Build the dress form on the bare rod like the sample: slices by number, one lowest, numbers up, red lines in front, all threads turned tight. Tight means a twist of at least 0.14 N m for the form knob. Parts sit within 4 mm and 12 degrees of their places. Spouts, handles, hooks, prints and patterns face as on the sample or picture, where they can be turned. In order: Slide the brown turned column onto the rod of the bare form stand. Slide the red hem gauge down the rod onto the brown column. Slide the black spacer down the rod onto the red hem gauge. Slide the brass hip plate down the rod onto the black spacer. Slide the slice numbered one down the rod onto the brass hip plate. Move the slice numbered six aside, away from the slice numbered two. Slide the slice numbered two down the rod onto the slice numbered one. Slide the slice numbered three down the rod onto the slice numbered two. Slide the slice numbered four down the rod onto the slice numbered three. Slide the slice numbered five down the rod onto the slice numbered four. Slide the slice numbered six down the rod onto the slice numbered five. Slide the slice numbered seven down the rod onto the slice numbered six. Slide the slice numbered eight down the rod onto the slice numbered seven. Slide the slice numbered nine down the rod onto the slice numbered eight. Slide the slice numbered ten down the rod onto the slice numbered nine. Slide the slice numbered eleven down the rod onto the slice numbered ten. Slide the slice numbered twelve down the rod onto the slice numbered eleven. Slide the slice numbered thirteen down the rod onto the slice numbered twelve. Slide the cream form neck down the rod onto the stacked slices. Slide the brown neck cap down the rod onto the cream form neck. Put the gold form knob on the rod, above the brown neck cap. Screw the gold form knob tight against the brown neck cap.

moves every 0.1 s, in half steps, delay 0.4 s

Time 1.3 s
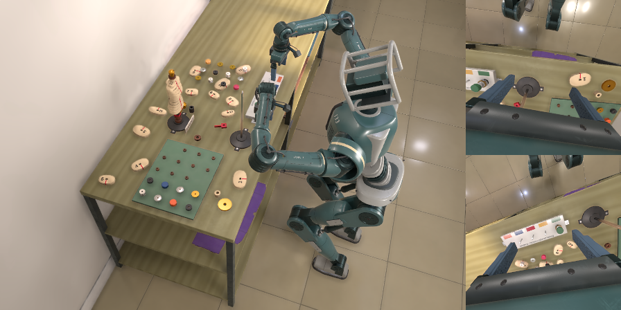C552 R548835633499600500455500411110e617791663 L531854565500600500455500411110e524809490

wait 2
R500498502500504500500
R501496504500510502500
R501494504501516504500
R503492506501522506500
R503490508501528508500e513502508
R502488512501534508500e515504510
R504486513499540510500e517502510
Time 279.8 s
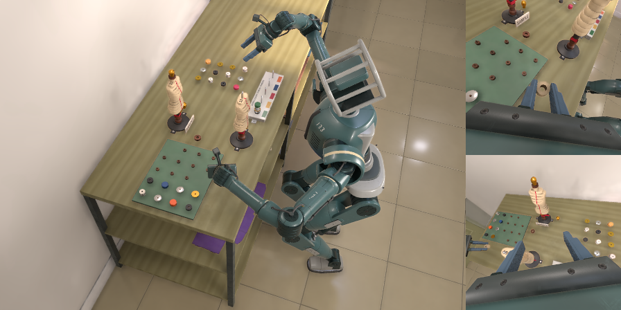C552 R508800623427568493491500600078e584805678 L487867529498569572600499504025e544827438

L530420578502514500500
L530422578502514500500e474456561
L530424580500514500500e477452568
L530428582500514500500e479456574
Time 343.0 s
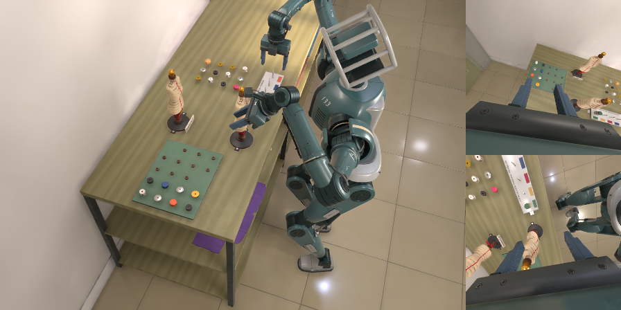C552 R539804606499600500592501462080e585751667 L498769496430569518525501597044e568768429

done
